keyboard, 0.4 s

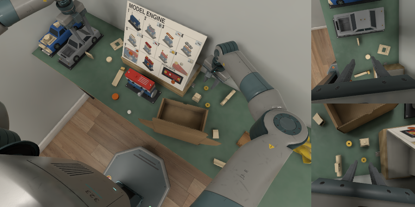R 235 784 398, 0 100 0, -63 0 78, 44. L -414 656 630, 0 100 0, 57 0 82, 64. Base. Camera 1698, -6 94 35, 100 7 0

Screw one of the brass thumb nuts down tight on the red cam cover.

R> a1 f16
